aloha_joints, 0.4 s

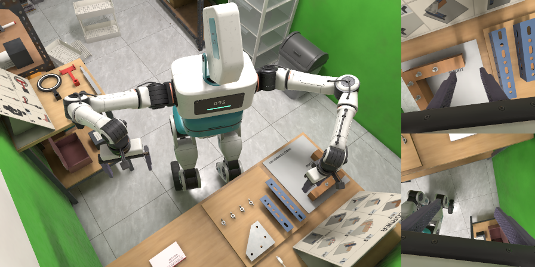R joints 147 70 -113 105 -63 115 -143, 349 -380 296, 0 0 -100, 0 -100 0, 128. L joints 117 54 -119 94 105 -83 50, 484 323 106, 0 0 -100, 25 -97 0, 56. Torso joints 276. Base. Camera 880 -246 1312, -52 12 -84, 22 98 1
[2.034, 0.936, -2.071, 1.646, 1.829, -1.441, 0.878, 0.44, 2.565, 1.220, -1.972, 1.824, -1.105, 2.009, -2.501, 1.00, 0.276, 0.000, 0.000, 0.000]

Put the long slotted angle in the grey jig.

[1.989, 0.727, -2.041, 1.634, 1.876, -1.380, 1.181, 0.44, 2.566, 1.219, -1.972, 1.824, -1.104, 2.009, -2.500, 1.00, 0.275, 0.000, 0.000, 0.000]
